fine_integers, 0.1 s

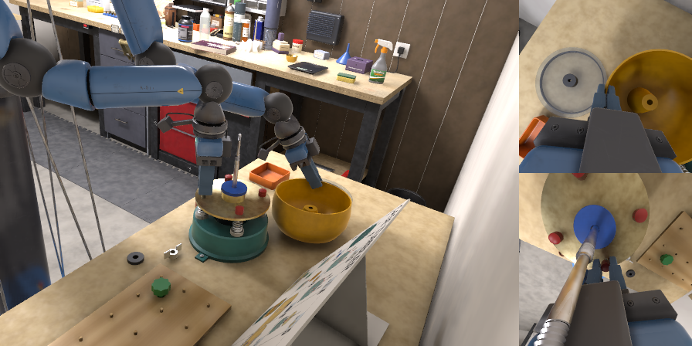R 472 130 138, 0 -1 -100, 66 -75 1, 17. L 623 408 92, 52 25 -82, 33 -94 -8, 6. Camera 904 -464 572, -40 79 -47, 85 51 12
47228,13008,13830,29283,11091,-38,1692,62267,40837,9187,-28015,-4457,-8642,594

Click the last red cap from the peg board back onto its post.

47254,13012,13495,29332,11053,-27,0,62257,40794,9265,-28052,-4489,-8685,0
